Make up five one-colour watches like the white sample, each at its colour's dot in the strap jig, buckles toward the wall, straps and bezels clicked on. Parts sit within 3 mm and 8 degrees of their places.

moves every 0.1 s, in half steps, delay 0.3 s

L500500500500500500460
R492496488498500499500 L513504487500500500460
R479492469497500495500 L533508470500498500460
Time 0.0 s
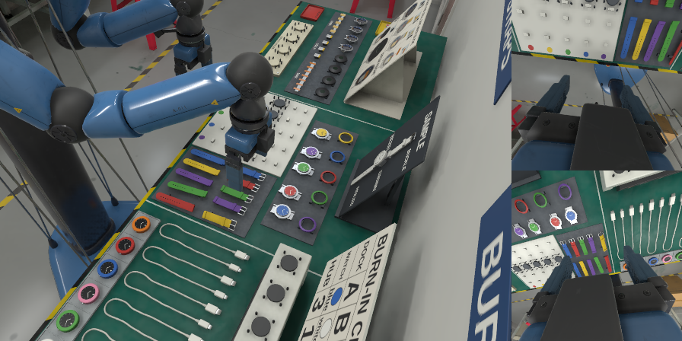C551 R499653376500600499452500412094e422616375 L463667462500600500452500412094e388634471

R465490448495500491500 L555512452
R455488432493500489500 L572514435498498499460
R451488424493500489500 L579514425
R451488424493502489500 L581512424500498500500
R450486425492502488500 L582512425
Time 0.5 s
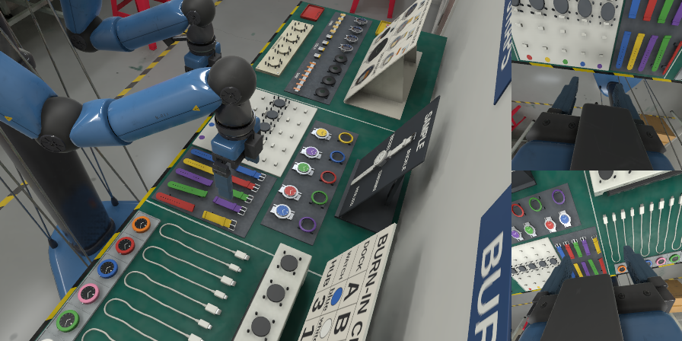C551 R492651366507600496452500412094e414622371 L474670452500600500453500412050e401637472

R448484424492500488500 L581512427500498500500
R448484424492500488500 L581514427498498499500
R450486425493500489500 L581514427498498499500
R448486424493500489500 L581514427498496499500
R448486424492502488500 L581516427
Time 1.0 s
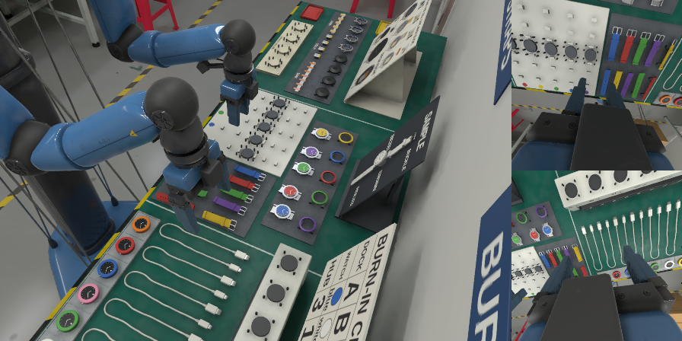C551 R479647345519598489451500413094e400630365 L497674432500600501455501411039e427637463

R450486425493502486500 L581516427498498499500
R450486425493500486500 L582514428498498499500
R455486435493500489500 L572512437
R465490451494502492500 L553508451498498499500
R480494471 L533506473
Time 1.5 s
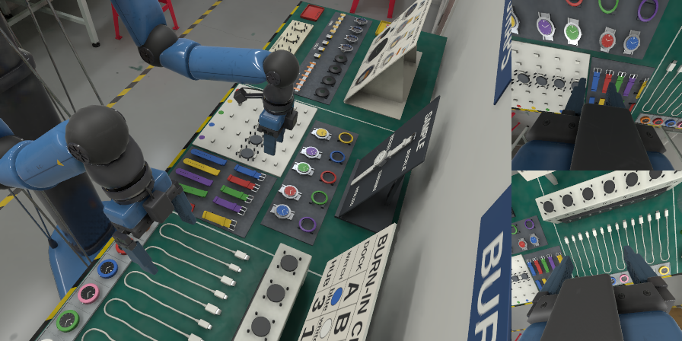C551 R465643324530594483451500413094e388634362 L520678412500600501457500410039e450629449

L514502493
L502500501
hold
hold
R500504500 L500504500
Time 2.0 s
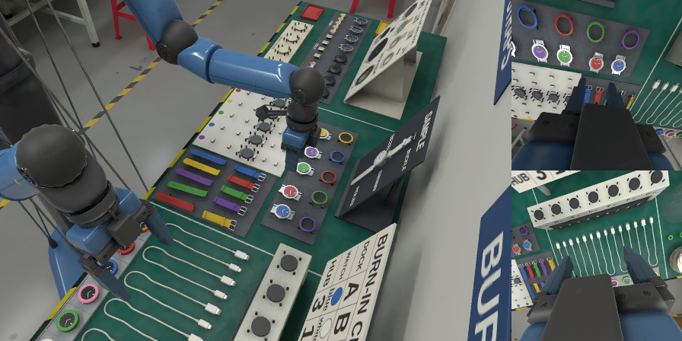C551 R460642317534592481451500413094e384634361 L528680404500600500458500409039e458623444

R498516499e500516500 L500516500e500516500
R498532499e500534500 L500530500e500534500
R500544500e499544502 L499544502e500542500
R502550501e495542503 L500552500e500540500
R502546501e495542503 L500548500e500538500
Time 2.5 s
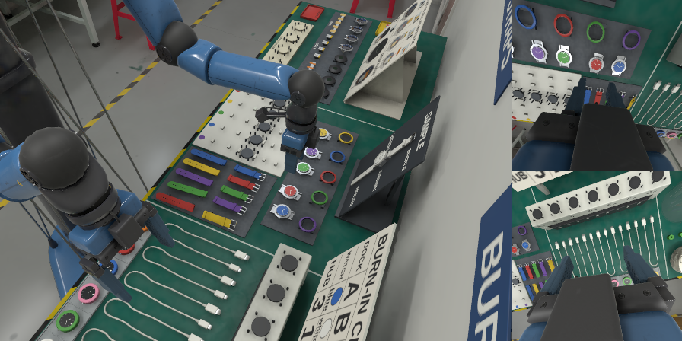C551 R460646316533592481450500413094e384638361 L527684404500600500458500409039e458627444

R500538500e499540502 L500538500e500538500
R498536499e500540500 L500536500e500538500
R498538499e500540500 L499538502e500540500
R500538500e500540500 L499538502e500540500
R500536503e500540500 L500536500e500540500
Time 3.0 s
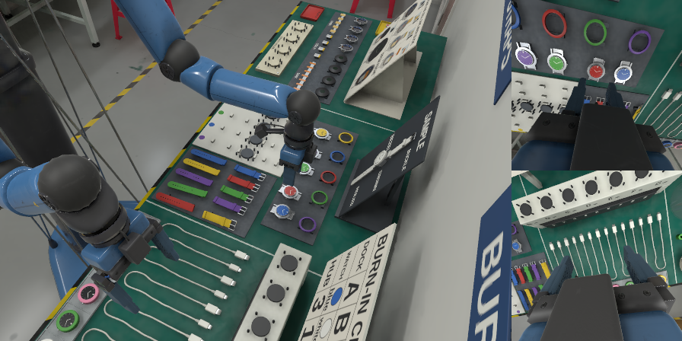C551 R460658317533592481450500413094e383649361 L527696404500600500458500409039e458638444

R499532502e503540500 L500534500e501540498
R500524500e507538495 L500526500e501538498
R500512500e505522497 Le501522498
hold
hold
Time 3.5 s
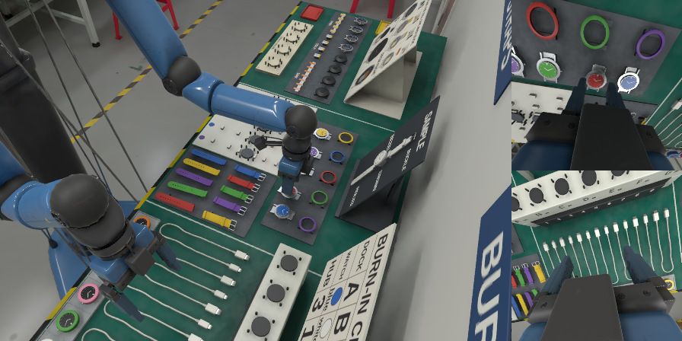C551 R460668317534592481450500413094e384660361 L527706405500600500458500409039e457649444

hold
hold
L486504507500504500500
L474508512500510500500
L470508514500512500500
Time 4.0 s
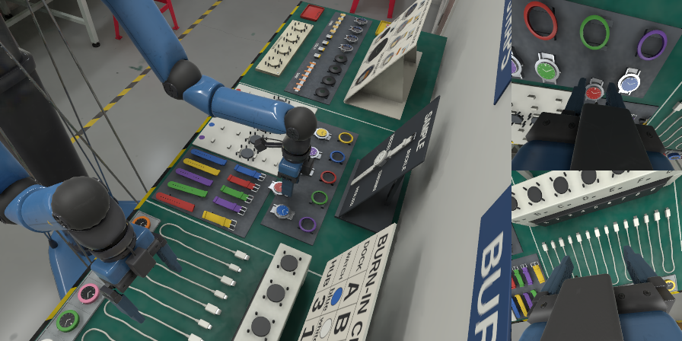C551 R460668317534592481450500413094e384661361 L527706405500600500458500409039e458650444

L473508514500510500500
L482514509500506500500
L495520503
L500520500
L500514500
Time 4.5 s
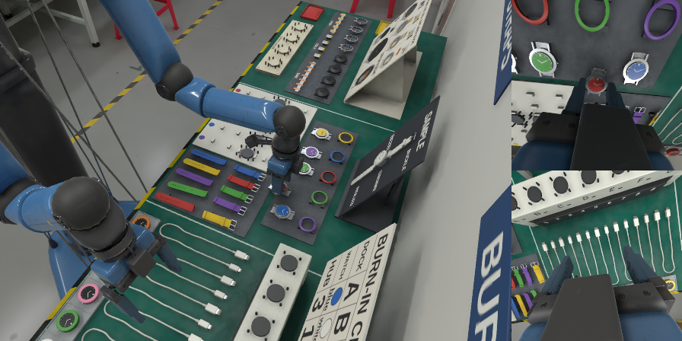C551 R460668317533592481450500413094e384661361 L521709408500600500450500413039e451654447

L500506500
L500506500500500500461
hold
hold
hold
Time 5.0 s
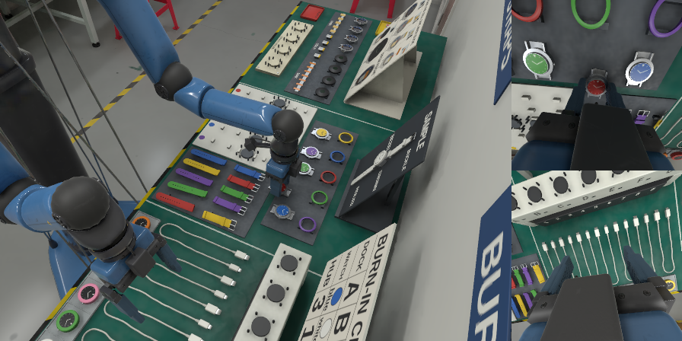C551 R460668317534592481450500413094e384661361 L521711408501600500450500413039e451654447

hold
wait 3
L499488502
L501470506
L502462530
L501466558500498500500
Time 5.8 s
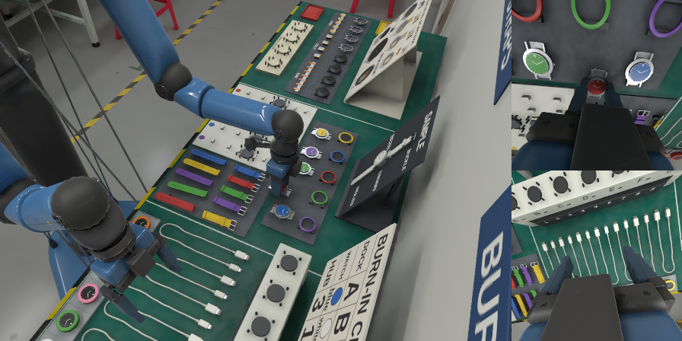C551 R460668317534592481450500413094e384661361 L521711408500600500450500413033e451654447

L502478582
L504488593502498501500
L505494598502496501500
L505498598
L505500598500498500500
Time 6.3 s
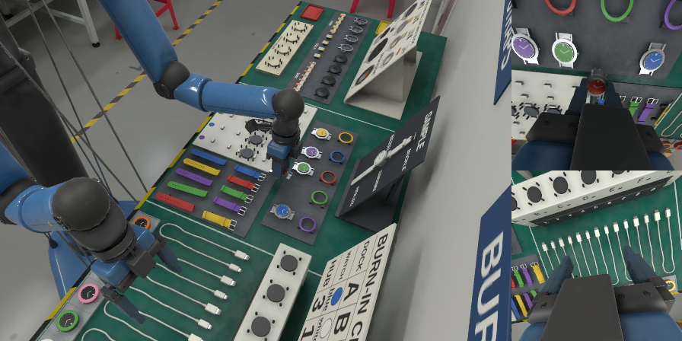C551 R460668317534592481451500413094e384661361 L521703422500600500451500413033e448657454

L503500598500498500500
L503500598500496500500
L504500599
L504500599503498500500
L504500599503498500500
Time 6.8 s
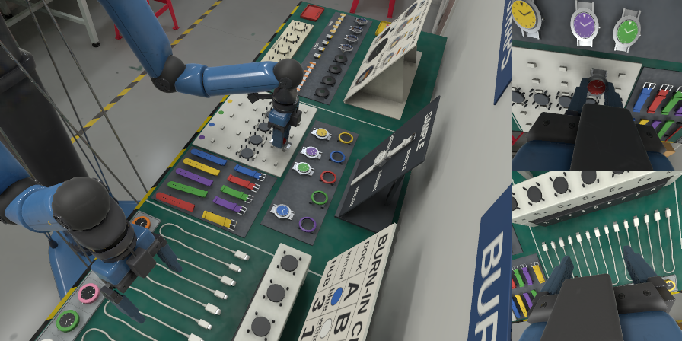C551 R460668317533592481451500413094e384661361 L522703449500600499454499411033e445659464

L505498598501496498500
L505498598
L505502598502498501500
L504504593502498501500
L503510572
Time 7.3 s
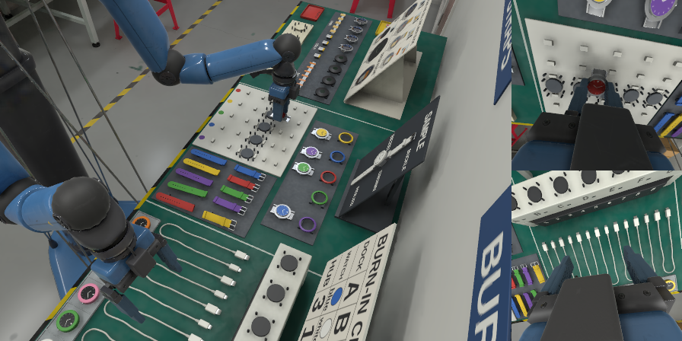C551 R460668317533592481451500413094e384661361 L523703476500600499456500410033e445659471

L502512548501498498500
L502508523
hold
L498498499
hold
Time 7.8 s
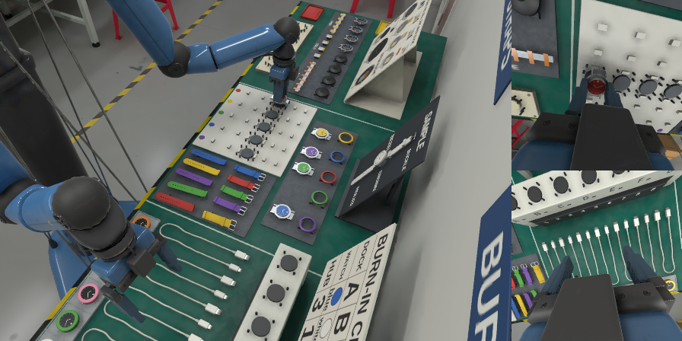C551 R460668317533592481451500413094e384661361 L524705496500600500458500409033e447658476

L500500500
L500508500
L500514500
L500516500
L500516500
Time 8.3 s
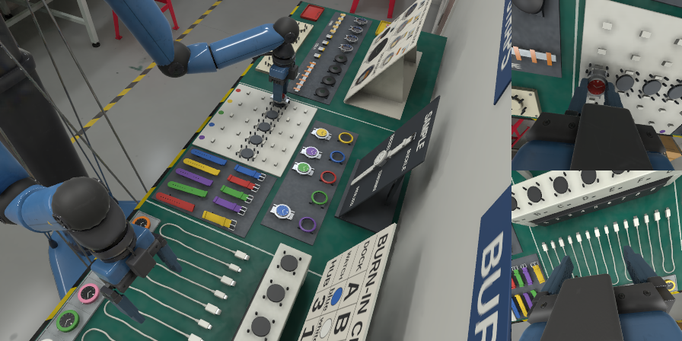C551 R460668317533592481450500413094e384661361 L524705496500600500458500409033e447658476

hold
hold
hold
L498500499500500500510
L498500499500500500508
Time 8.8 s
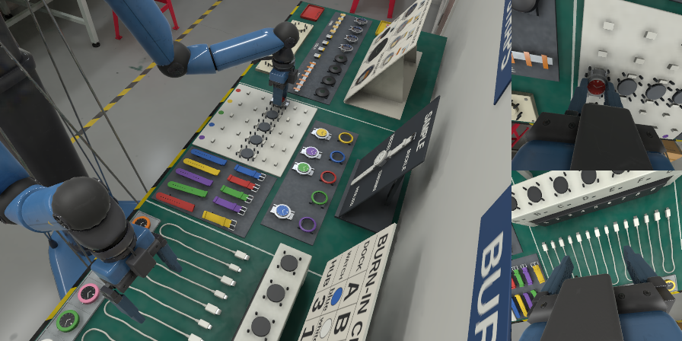C551 R460668317533592481450500413094e384661361 L524709496500600500458500409033e447658476

hold
hold
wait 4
L500492500
L503484497
L521478478
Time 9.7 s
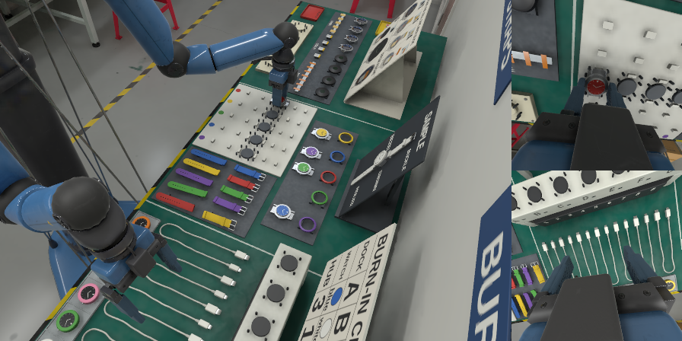C551 R460668317533592481450500413094e384661361 L524709496500600500458500409041e447658476

L541476453500500500503
L555484434
L564494426
L566498422
L568500421
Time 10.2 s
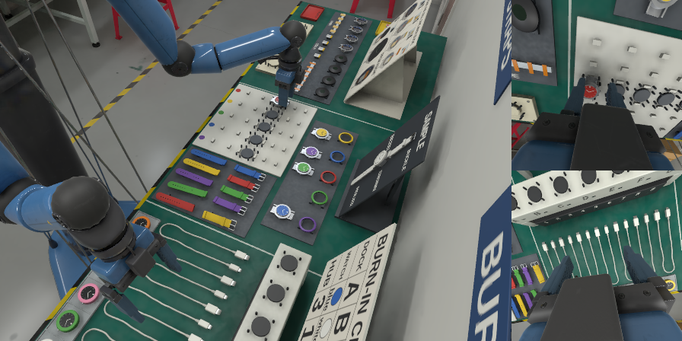C551 R460668317533592481450500413094e384661361 L532704487500600500458500409041e453655474

L566502420
L562504424
L548508441
L532512464
L516508484
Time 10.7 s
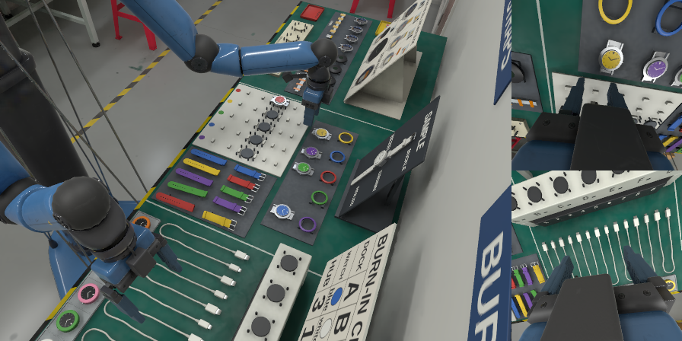C551 R460668317533592481450500413094e384661361 L550705466500600500458500409044e470645467

hold
L500500500500498500500
hold
hold
L502506501500508500500
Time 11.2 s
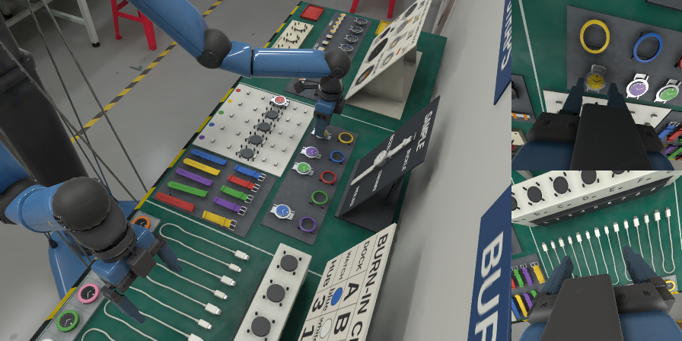C551 R460668317533592481450500413094e384661361 L555707461500600500458500409044e475641465

L503514503500512500500
L503518503500508500500
L502518501
L500510500
hold
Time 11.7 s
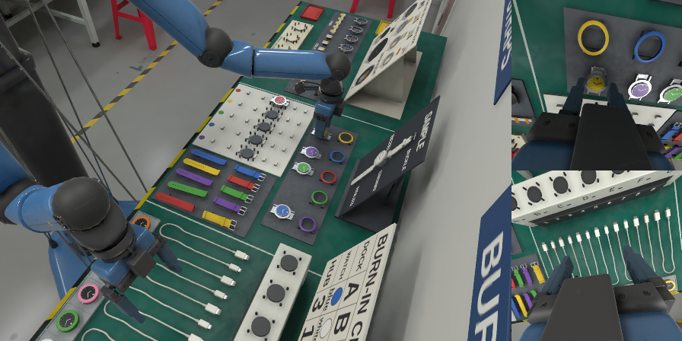C551 R460668317533592481450500413094e384661361 L555709461500600500453500412044e476640465

hold
L500500500500500500460
L499500502500500500460
L499498502498500499460
hold
L500500500500500500464
hold
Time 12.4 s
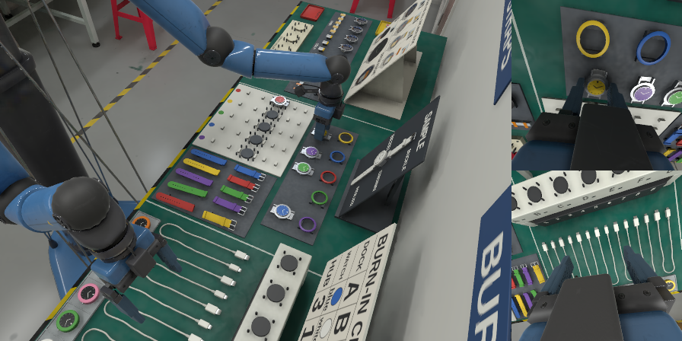C551 R460668317533592481450500413094e384661361 L555711461500600500453500412043e476640465

hold
hold
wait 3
L500484500
L496470502
L476464514
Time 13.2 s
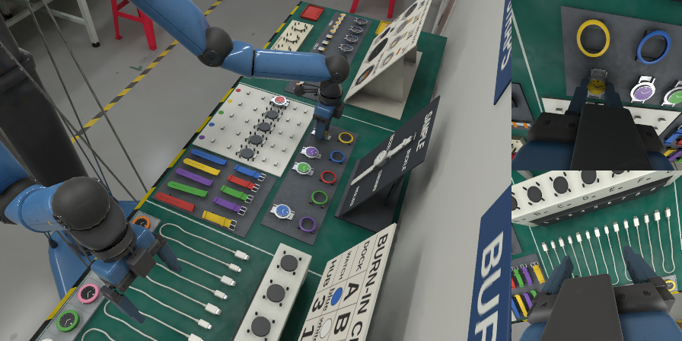C551 R460668317533592481450500413094e384661361 L555711461500600500453500412033e476640465

L449468528500498500500
L430478541
L419488548502496501500
L417496548
L417500548499496502500
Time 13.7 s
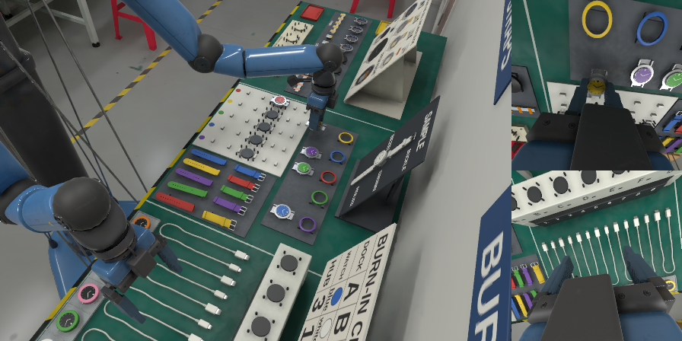C551 R460668317533592481450500413094e384661361 L546703466501600500454500411033e465649467

L415504550499496502500
L418506546502496501500
L437510536
L458514523
L480510512499498502500
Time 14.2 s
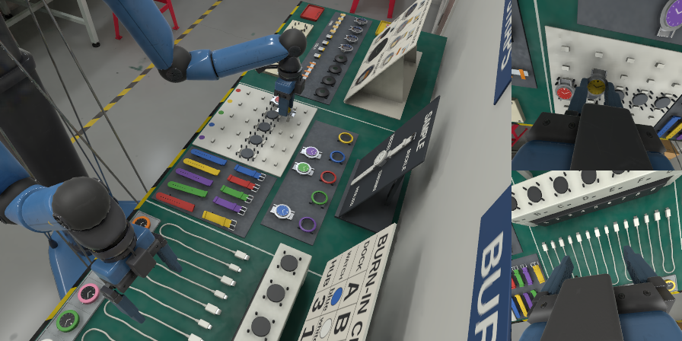C551 R460668317533592481451500413094e384661361 L523703479501600500457500410033e444659471

hold
hold
hold
L500508500
L500516500
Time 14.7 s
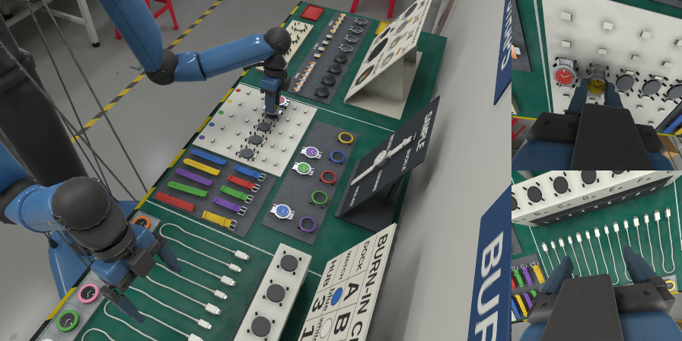C551 R460668317533592481450500413094e384661361 L518705482500600500458500409033e440661471

L500518500
L500516500
hold
hold
L500500500
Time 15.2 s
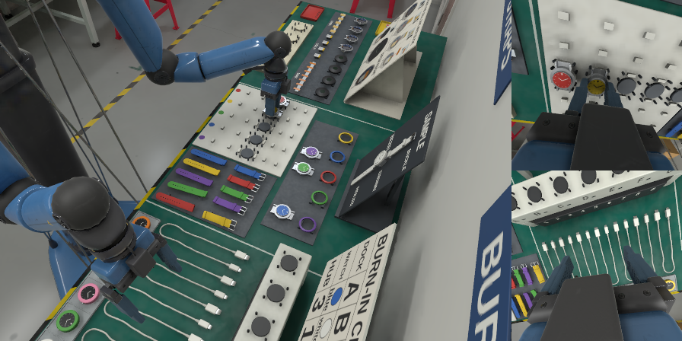C551 R460668317533592481450500413094e384661361 L518709482500600500458500409033e439661471

hold
L500500500500500500510
L500500500500500500508
hold
hold
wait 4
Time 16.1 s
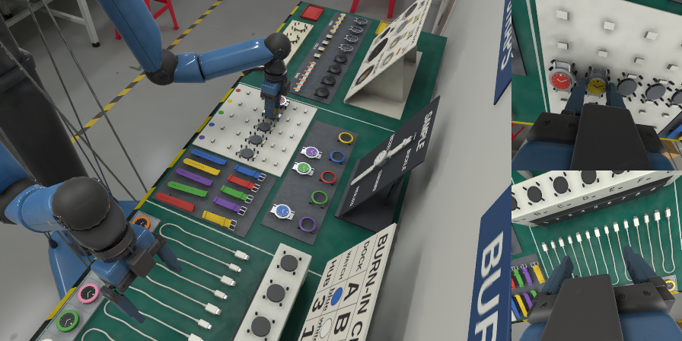C551 R460668317533592481450500413094e384661361 L518709482500600500458500409041e439661471

L500492500
L501484496
L511478470
L521476440500500500503
L529484418
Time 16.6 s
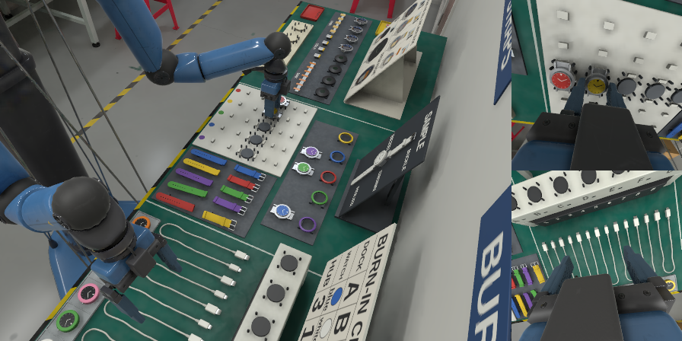C551 R460668317533592481450500413094e384661361 L518707482500600500458500409041e439661471

L533496406
L536500400
L537500398500500500500
L536498400
L536498400
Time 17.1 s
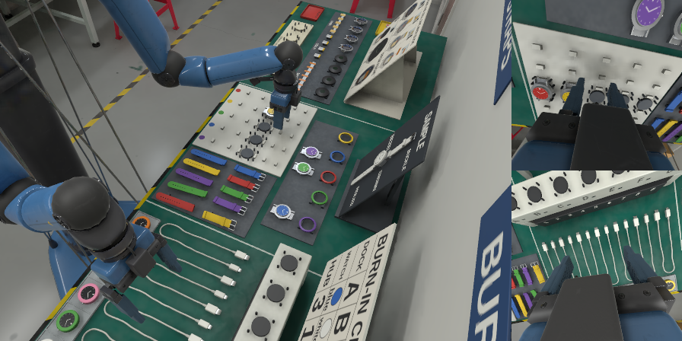C551 R460668317533592481450500413094e384661361 L526704459500600500458500409044e447658465

L536502400
L535504404
L527510426
L518512453
L508508478
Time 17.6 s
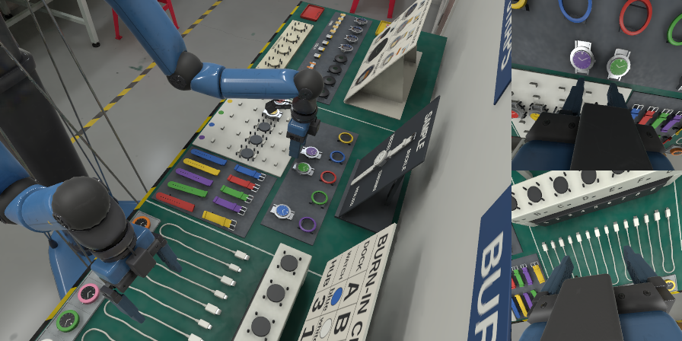C551 R460668317533592481450500413094e384661361 L536705432500600501458501409044e460651454

hold
hold
hold
L500508500
L500516500
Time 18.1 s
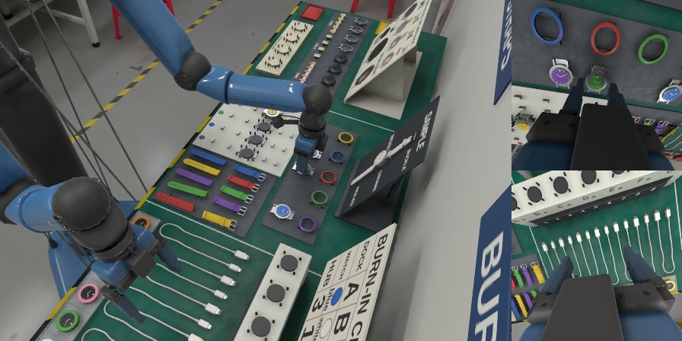C551 R460668317533592481450500413094e384661361 L538707426500600500458500409044e463649451

L499518502
L499518502
hold
L500502500
hold
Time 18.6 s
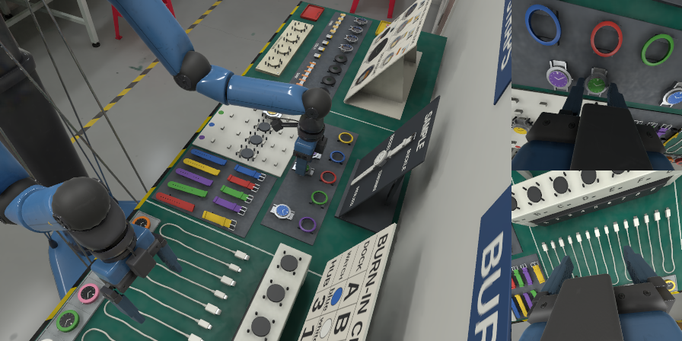C551 R460668317533592481450500413094e384661361 L538710426500600500458500409044e463649451

L500500500500500500460
L500500500500500500460
L500500500500500500460
L500500500500500500460
hold
hold
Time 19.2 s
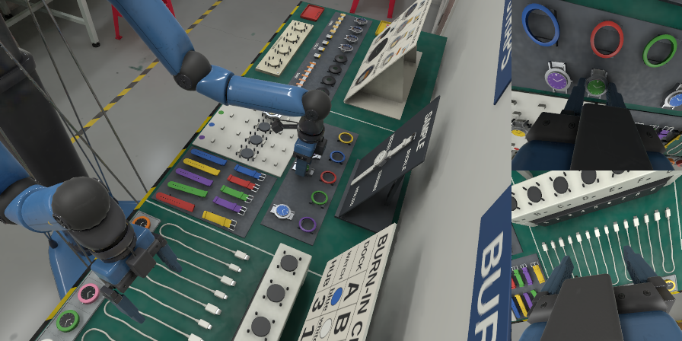C551 R460668317533592481450500413094e384661361 L539711426500600500458500409033e463649451

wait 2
L499484502
L496468505
L482464529
L464468556
L451480579
L444488591
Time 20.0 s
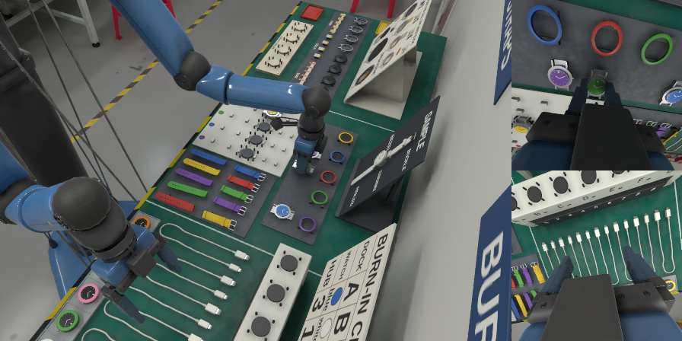C551 R460668317533592481450500413094e384661361 L538706427500600500458500409033e461650453

L438496594
L438500594
L441502594
L444506591
L454512571
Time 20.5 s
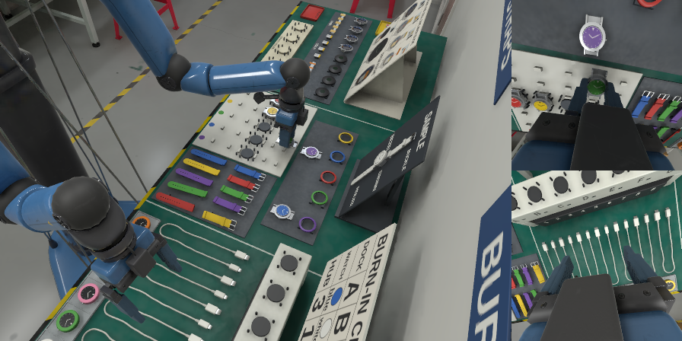C551 R460668317533592481451500413094e384661361 L523702449500600500458500409033e444659464

L469514547
L485508524
hold
hold
hold
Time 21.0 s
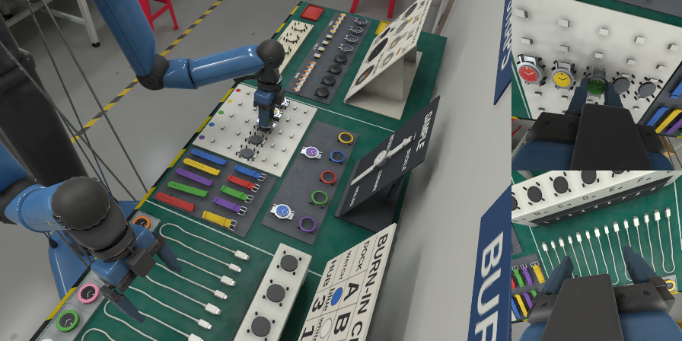C551 R460668317534592481450500413094e384661361 L511705468500600500458500409033e433662468

L498510499
L497518500
L499518502
L500514500
L500508500
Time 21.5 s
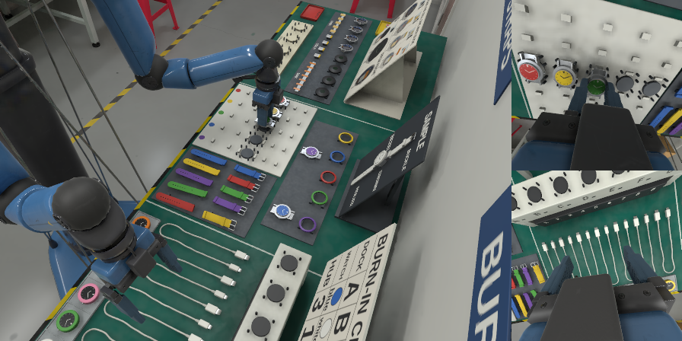C551 R460668317533592481450500413094e384661361 L511706468500600500458500409033e433663468

hold
hold
L500500500500500500510
L500500500500500500508
hold
hold
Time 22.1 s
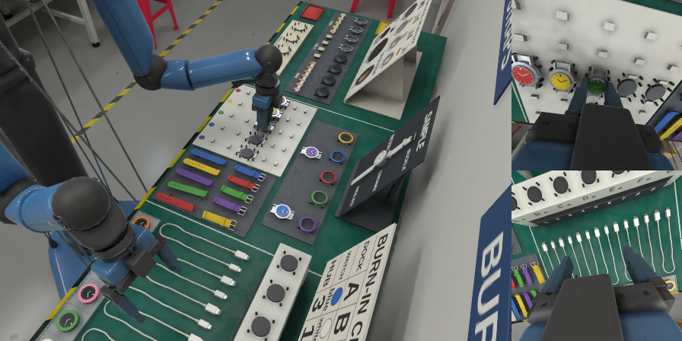C551 R460668317533592481450500413094e384661361 L511709468500600500458500409033e432663468

hold
hold
hold
hold
hold
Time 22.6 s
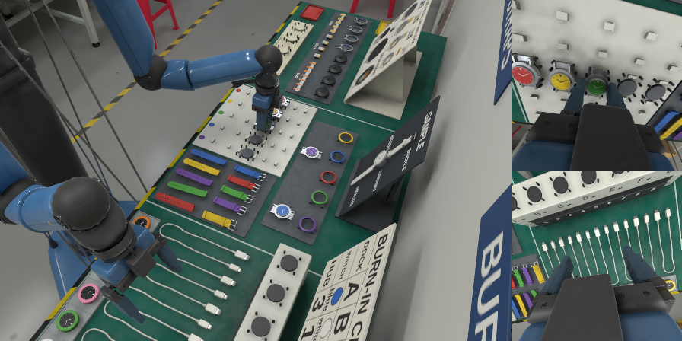C551 R460668317533592481450500413094e384661361 L511709468500600500458500409041e432663468

L500494500
L499486494
L504476470
L507474441500500500503
L510484418
L513494405
L513498399
L513500399
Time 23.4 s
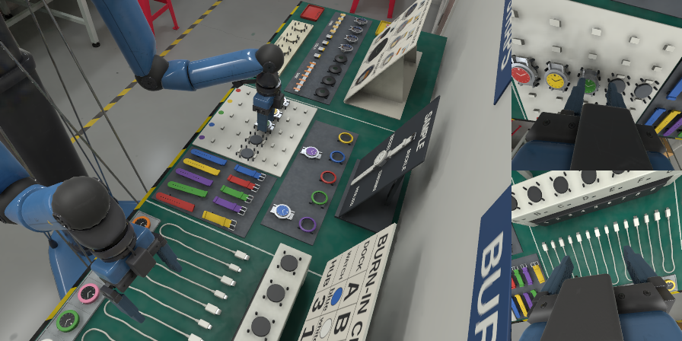C551 R460668317533592481450500413094e384661361 L512704459500600500458500409041e435662465

L513500399
L513500399498498499500
L513500399
L513500399
L513498399
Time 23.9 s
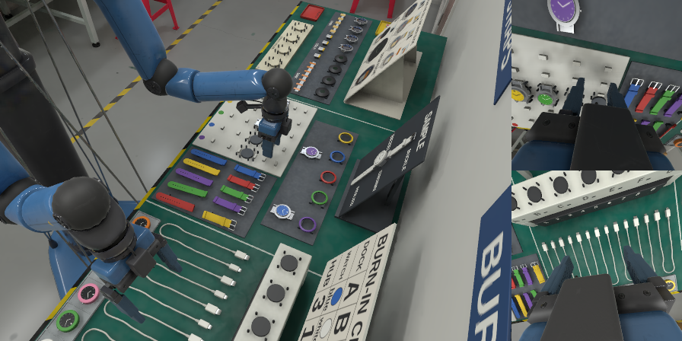C551 R460668317533592481450500413094e384661361 L516704431500600501458501409044e443659457

L512498401
L513500399
L513504405
L510510428
L505512453
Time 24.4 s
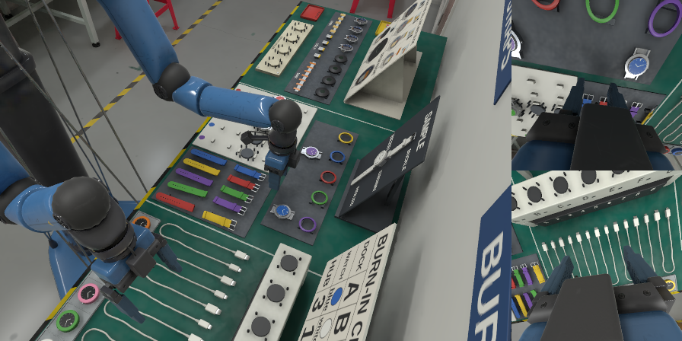C551 R460668317533592481450500413094e384661361 L520704403500600501459501409044e453652443

L503508477
hold
hold
hold
L500508500
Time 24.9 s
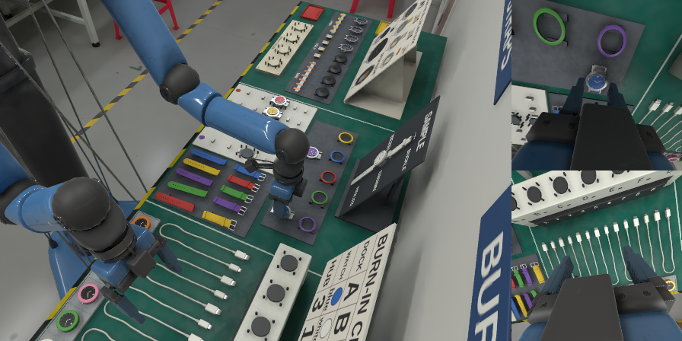C551 R460668317533592481450500413094e384661361 L522707389500600501459501409044e458647436

L500516500500498500500
L500518500
L499516502
L500510500
hold
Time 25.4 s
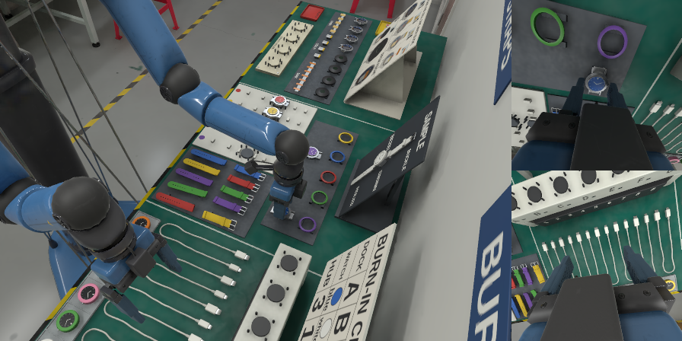C551 R460668317533592481450500413094e384661361 L522709389500600500460500408044e458647436

hold
L499500502500500500460
L499500502500500500460
L500500500500500500460
hold
L500500500500500500460
L499500502500500500490
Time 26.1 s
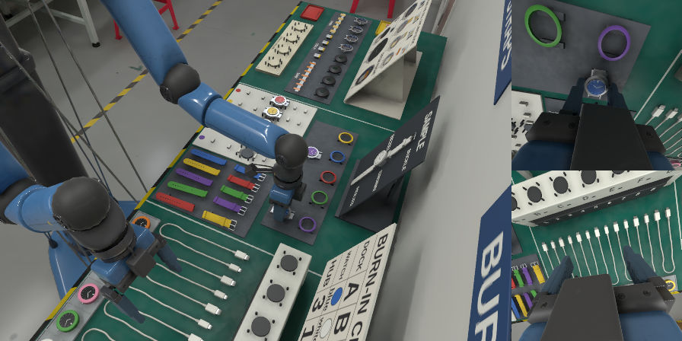C551 R460668317533592481450500413094e384661361 L522711389500600500460500408044e458647436

L499500502500500500490
L500500500500500500490
hold
hold
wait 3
L500484500
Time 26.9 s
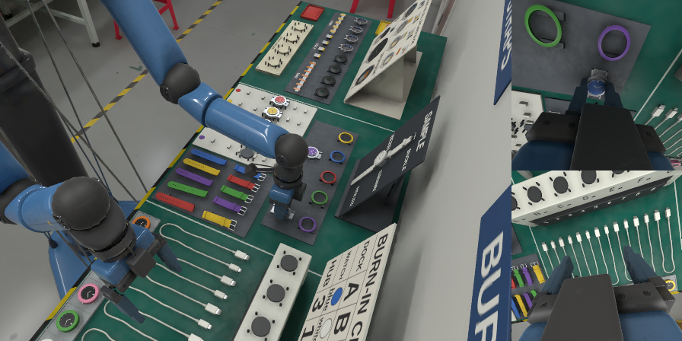C551 R460668317533592481450500413094e384661361 L522711389500600500460500408033e458647436

L499470504
L492464529
L484468557
L478478580
L475488593
L474496598502502501500
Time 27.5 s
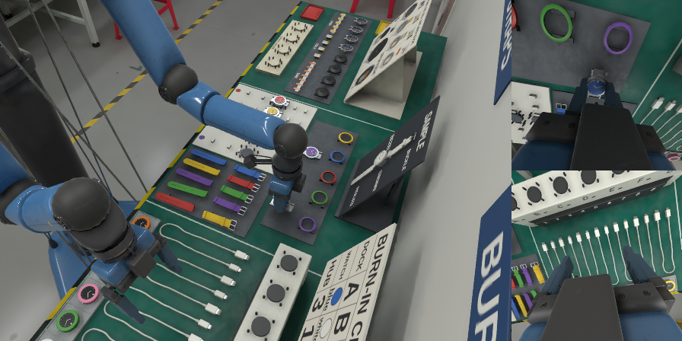C551 R460668316533592481451500413094e384661361 L520704395501600500460500408033e454650441

L475500596
L475500596
L474500598
L474500598500502500500
L474500598
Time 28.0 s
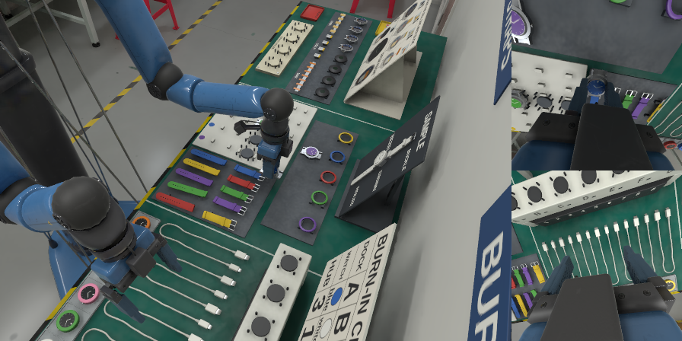C551 R460668317533592481451500413094e384661361 L514702421500600500459500409033e442659455

L474502598
L476506592
L483510571
L489514548
L494510523
